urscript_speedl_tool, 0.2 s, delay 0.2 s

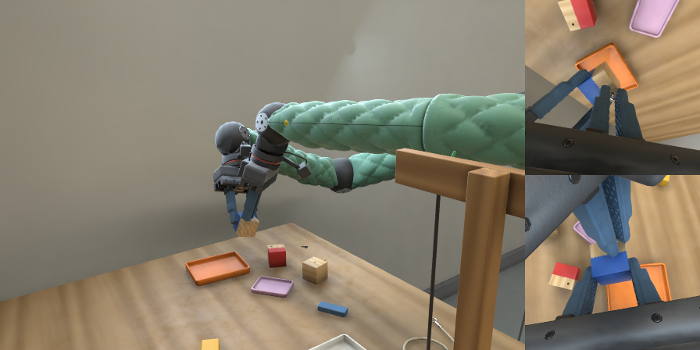R -58 342 897, 12 77 -62, -84 -26 -48, 39. L -45 318 866, -33 94 7, -32 -4 -95, 8. Camera 467, -1 26 97, 100 5 0

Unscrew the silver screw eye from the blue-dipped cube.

speedl(in_tool([0.001, -0.007, 0.000, -0.12, 0.00, 0.12]), a=5) # right
rq_move(187) # right
speedl(in_tool([0.001, 0.003, -0.002, 0.03, -0.01, -2.11]), a=5) # left
rq_move(254) # left
